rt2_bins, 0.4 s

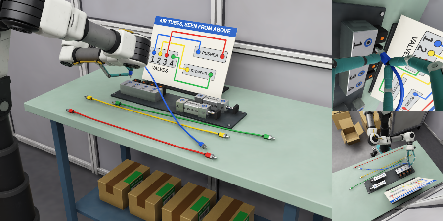R 654 -83 115, 71 -35 -61, 55 -26 79, 13, tips 0 -20 199, 7 6 199, -7 5 199. Base. Camera -763 -1052 759, 78 44 -44, 48 -88 -3

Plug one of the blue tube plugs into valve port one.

0 125 129 118 128 128 128 217 128 128 128 128 128 128 128 128 128 128 128 128
